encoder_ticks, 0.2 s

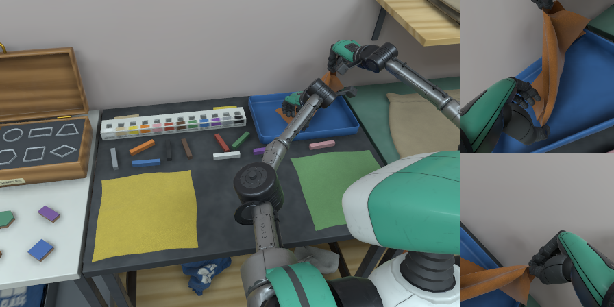R joints 119 26 -87 53 67 -42 21, 855 -168 952, 44 -1 -90, 88 23 42, 0, tips 15 39 125, 21 50 125, 5 46 125, -12 47 122, -28 49 110. L joints 106 0 -72 50 44 -75 51, 752 -42 838, 5 0 -100, -100 -3 -5, 48, tips 15 -15 124, 21 -78 126, 4 -79 125, -13 -78 122, -28 -81 109. Torso joints 92. Base. Camera -73 355 1593, 68 -14 -72, -20 -98 1
3403,2349,1053,2651,2814,1575,2285,0,15,39,125,21,50,125,5,46,125,-12,47,122,-28,49,110,3254,2045,1232,2620,2548,1196,2628,48,15,-15,124,21,-78,126,4,-79,125,-13,-78,122,-28,-81,109,92,0,0,2048

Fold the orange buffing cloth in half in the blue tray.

3403,2349,1053,2652,2814,1576,2285,0,20,79,104,18,27,114,5,38,120,-12,47,122,-28,49,110,3246,2047,1230,2621,2543,1202,2630,48,15,-15,124,21,-78,125,4,-79,125,-13,-78,122,-27,-80,110,92,0,0,2048
